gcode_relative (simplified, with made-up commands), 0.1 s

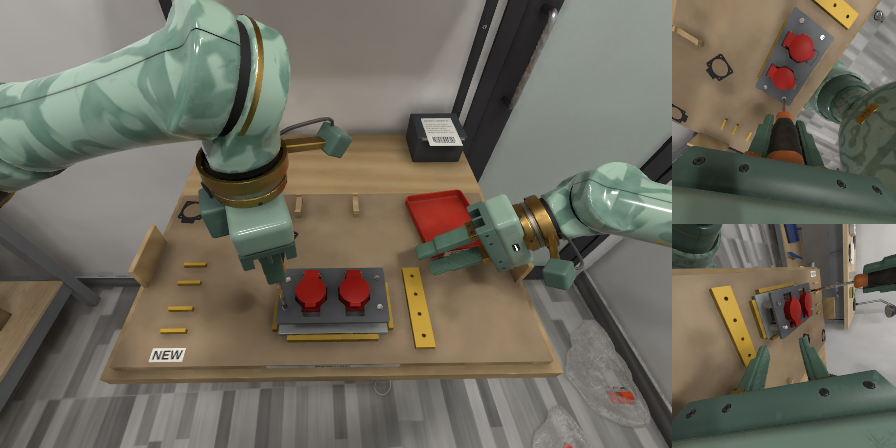R 401 -142 122, -1 82 -57, -1 57 82, 42. L 347 74 203, 1 1 -100, -95 -32 -1, 29. Base. Head 0 50. Camera 150 0 501, 64 0 -77, 0 -100 0

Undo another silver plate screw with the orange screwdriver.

T2 G91 G1 X0.0 Y0.0 Z0.0 A0.1 B0.1 C12.1 S0.0
